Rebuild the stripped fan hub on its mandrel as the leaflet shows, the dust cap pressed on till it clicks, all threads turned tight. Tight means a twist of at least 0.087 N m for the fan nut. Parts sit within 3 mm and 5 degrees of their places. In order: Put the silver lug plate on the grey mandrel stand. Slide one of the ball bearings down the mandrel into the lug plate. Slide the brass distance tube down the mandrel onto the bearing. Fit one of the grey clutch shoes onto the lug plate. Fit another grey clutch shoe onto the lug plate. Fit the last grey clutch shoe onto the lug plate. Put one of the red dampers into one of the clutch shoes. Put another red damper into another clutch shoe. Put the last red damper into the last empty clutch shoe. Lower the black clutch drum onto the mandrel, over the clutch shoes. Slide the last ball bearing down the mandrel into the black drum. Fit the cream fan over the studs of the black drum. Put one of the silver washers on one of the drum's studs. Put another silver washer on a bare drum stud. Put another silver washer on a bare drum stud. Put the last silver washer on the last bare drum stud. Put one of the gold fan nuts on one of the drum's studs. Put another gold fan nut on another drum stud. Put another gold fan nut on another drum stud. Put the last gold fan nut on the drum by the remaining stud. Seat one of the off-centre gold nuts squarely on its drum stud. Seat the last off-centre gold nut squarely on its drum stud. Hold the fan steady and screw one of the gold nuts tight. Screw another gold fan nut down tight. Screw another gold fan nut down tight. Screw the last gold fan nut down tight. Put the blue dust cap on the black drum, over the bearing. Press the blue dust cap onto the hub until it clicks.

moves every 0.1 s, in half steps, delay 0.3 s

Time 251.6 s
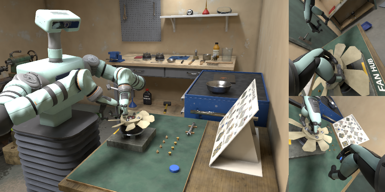C520 R465602464500600500598500521014t514520591i514558592m506536562e390573409 L473617506500600501487499599012t515479591i515445592m505463556e489601595

L499480502
L499466502m500500501e507484493
L499458502
L499458502
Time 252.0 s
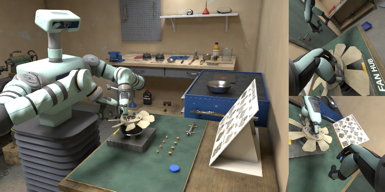C520 R465602464500600500598500521014t514520591i514558592m506536562e390573409 L473617506500600501487499599015t514480591i514442592m505463562e489601595

L498472503
L498486503
hold
hold
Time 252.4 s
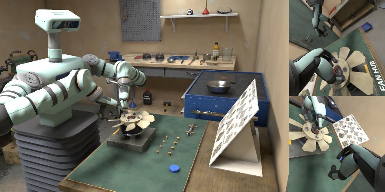C520 R465602464500600500598500521014t514520591i514558592m506536562e390573409 L474609506500600501487499599015t514480591i514442592m505463562e491596593

hold
hold
L497498501
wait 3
Li500499502m500500501
